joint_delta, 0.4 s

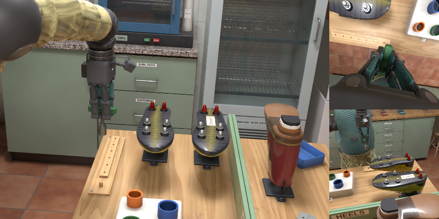R joints 135 21 73 118 -53 -74 93, 508 85 243, 1 0 -100, -14 -99 0, 15. Torso joints 476. Camera 685 -1072 763, -1 92 -40, 100 3 5

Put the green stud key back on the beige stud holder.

R450486462546425564484485
